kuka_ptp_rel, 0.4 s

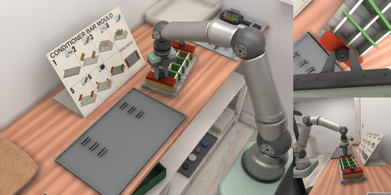R joints 2 22 -5 93 2 65 23, 560 -47 92, 0 0 -100, -50 -87 0, 31. Torso joints 367. Camera -25 836 1062, 41 -55 -72, -80 -60 0

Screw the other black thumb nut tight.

PTP_REL {A1 -6.35, A2 0.48, A3 -8.21, A4 -0.07, A5 3.37, A6 0.09, A7 42.37}
GRIP(20.7)
